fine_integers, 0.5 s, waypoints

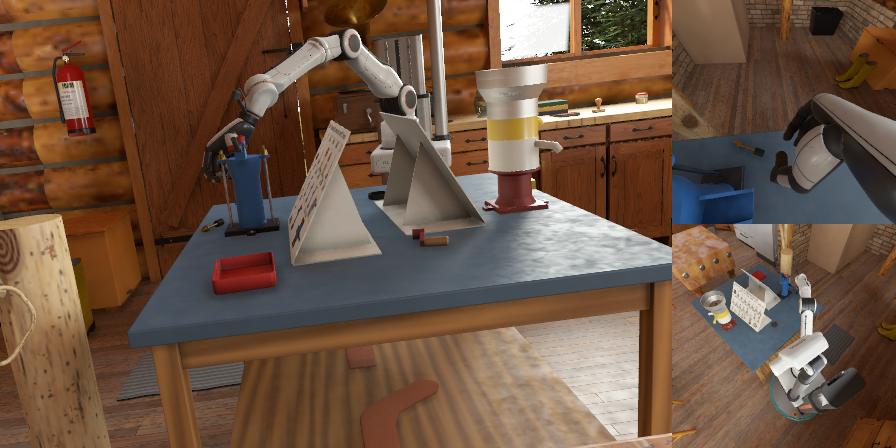R 758 -464 847, 48 10 -87, -18 -96 -21, 12, tips 25 43 155, 25 91 157, 9 62 106, -14 57 94, -30 56 85. Base. Camera 2369 185 1097, -95 -20 -23, -18 98 -11
75839,-46445,84672,-28711,3434,-7267,1195,2461,4293,15463,2453,9076,15667,857,6162,10552,-1386,5686,9370,-3033,5563,8483,0,0,0

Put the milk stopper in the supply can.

82269,-47425,77657,-28854,4279,-8314,1194,2454,4368,15423,2430,9056,15662,846,6177,10580,-1389,5688,9380,-2998,5565,8490,16,-19,2
